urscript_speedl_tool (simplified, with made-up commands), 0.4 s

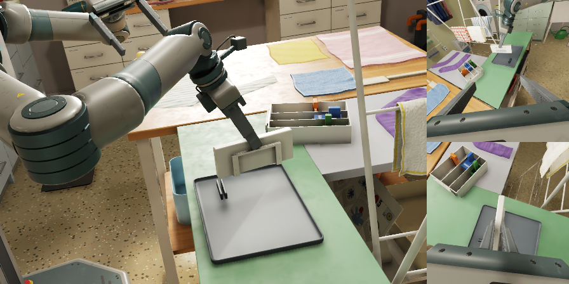R 28 486 877, 40 91 13, 32 0 -95, 17. L -227 337 1212, 56 62 -54, -75 10 -66, 128. Camera 627, -6 48 87, 99 11 0

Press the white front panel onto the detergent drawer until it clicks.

right: speedl(in_tool([0.114, -0.206, 0.049, 0.38, -0.01, -0.81]), a=5)
right: rq_move(255)
left: speedl(in_tool([0.000, -0.001, 0.001, 0.00, 0.00, 0.00]), a=5)
left: rq_move(0)
